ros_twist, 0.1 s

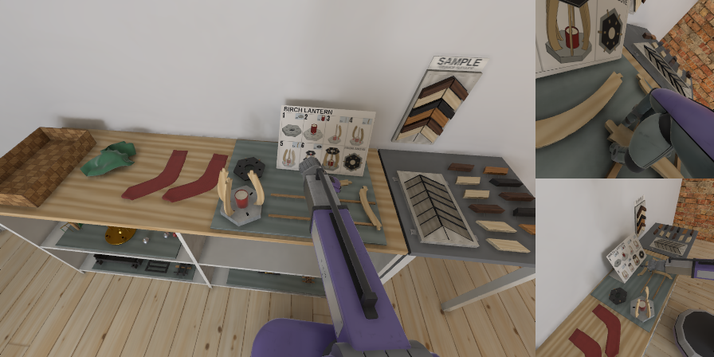R 693 -10 30, 0 0 -100, 26 -97 0, 9, tips 15 27 122, 16 68 123, 7 33 79, -9 30 73, -17 31 64. Base. Head 7 49. Camera 34 181 852, 65 8 -75, 12 -99 0

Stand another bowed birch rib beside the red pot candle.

twist: {linear: {x: -0.010, y: -0.002, z: 0.076}, angular: {x: 0.00, y: 0.00, z: 0.00}}
gripper: {position: 0.000}
thumb: {thumb_x: 0.000, thumb_y: 0.000, thumb_z: 0.000}
index: {index_x: 0.000, index_y: 0.000, index_z: 0.000}
middle: {middle_x: 0.000, middle_y: 0.000, middle_z: 0.000}
ring: {ring_x: 0.000, ring_y: 0.000, ring_z: 0.000}
little: {little_x: 0.000, little_y: 0.000, little_z: 0.000}
cmd_vel: {linear: {x: 0.000, y: 0.000}, angular: {z: 0.00}}
head: {pan: 0.00, tilt: 0.00}
